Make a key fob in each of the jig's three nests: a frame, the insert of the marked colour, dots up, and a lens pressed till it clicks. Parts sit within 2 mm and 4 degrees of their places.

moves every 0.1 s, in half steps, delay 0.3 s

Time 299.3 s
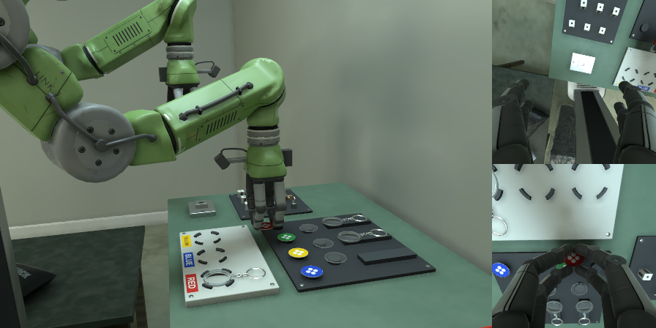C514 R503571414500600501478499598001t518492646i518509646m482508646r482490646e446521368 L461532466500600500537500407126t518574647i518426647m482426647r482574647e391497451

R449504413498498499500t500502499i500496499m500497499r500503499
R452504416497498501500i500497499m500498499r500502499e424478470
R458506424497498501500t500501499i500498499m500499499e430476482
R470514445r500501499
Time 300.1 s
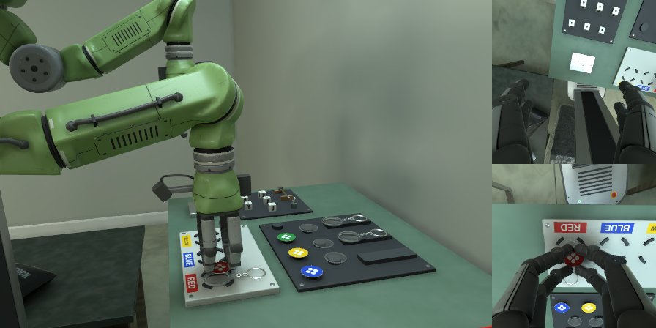C514 R485573381500600500476500597001t519492646i518509646m482508646r482490646e415516352 L461532466500600500537500407126t518574647i518426647m482426647r482574647e391497451

Rm500496498r500505498
hold
Rt500502499i500497499m500498499r500503499
Rt500499500i500501500m500501500r500501500
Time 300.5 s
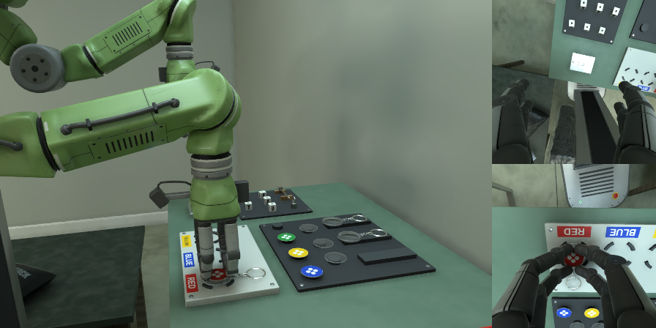C514 R484575380500600500476500597001t519492646i518508646m482508646r482490646e413516352 L461532466500600500537500407126t518574647i518426647m482426647r482574647e391497451

Rt500497501i500503501m500503501r500498501
Rt499496501m500504501
Ri500503500r500498500
Rt500499500i500501500
hold
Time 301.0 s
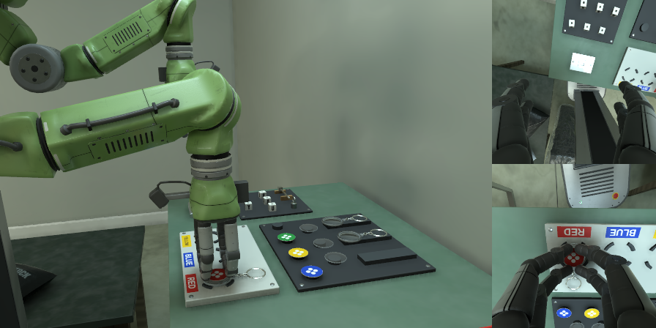C514 R484575380500600500476500597003t519491646i518510646m482509646r482490646e413516352 L461532466500600500537500407126t518574647i518426647m482426647r482574647e391497451

hold
R504480501t500495500i500505500m500505500r500495500
R515462505t500489500i500511500m500511500r500489500
R546468514t500487500i500513500m500513500r500487500
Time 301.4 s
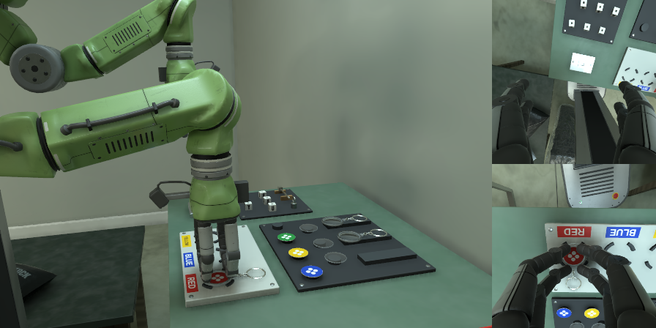C514 R484575380500600500476500597007t519488647i518512647m482512647r482488646e413516352 L461532466500600500537500407126t518574647i518426647m482426647r482574647e391497451

R580484521500502500500m500509500
R601492526
R605498527500502500500
R602500529500502500500
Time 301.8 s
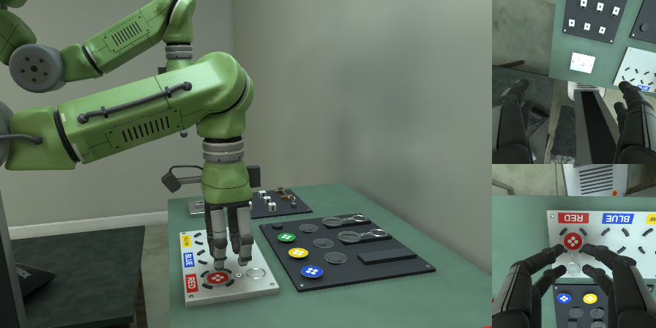C514 R491569382500600500476500597029t519477647i518522647m482522647r482478646e418516354 L461532466500600500537500407126t518574647i518426647m482426647r482574647e391497451

R602498529501502498500
R599498525501504498500
R592500523
R570506518
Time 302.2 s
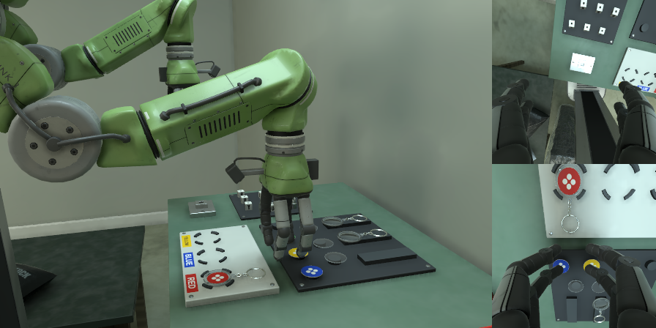C514 R514569388499600500477500597035t519474647i518525647m482525647r482475647e440519362 L461532466500600500537500407126t518574647i518426647m482426647r482574647e391497451

R545512511
R519510506
hold
hold
